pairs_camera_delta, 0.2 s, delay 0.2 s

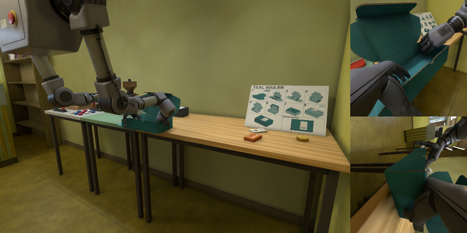R -49 52 1156, 43 49 76, -83 -12 55, 5, tips 14 38 123, 21 57 125, 5 58 125, -12 59 121, -30 58 109. L -279 49 1194, 25 96 -10, -85 17 -50, 83, tips 15 2 124, 25 -96 126, 5 -96 125, -15 -96 122, -38 -94 107. Base. Camera 1110, -2 -98 -21

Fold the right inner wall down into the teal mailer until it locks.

R: position x=-1 y=+3 z=+0 rotation rx=+0.5 ry=-0.1 rz=-0.3 grip=-5 thumb thumb_x=+2 thumb_y=+10 thumb_z=-3 index index_x=+0 index_y=-5 index_z=-2 middle middle_x=+0 middle_y=-2 middle_z=-1 ring ring_x=+0 ring_y=-2 ring_z=-1 little little_x=+0 little_y=-1 little_z=+0 | L: position x=-12 y=-50 z=-2 rotation rx=-0.9 ry=+0.2 rz=-0.8 grip=+9 thumb thumb_x=+0 thumb_y=+5 thumb_z=+0 index index_x=+0 index_y=-5 index_z=+0 middle middle_x=+0 middle_y=-5 middle_z=+0 ring ring_x=+0 ring_y=-5 ring_z=+0 little little_x=-1 little_y=-4 little_z=-1 | base forward=+0 left=+0 turn_left=+0.0
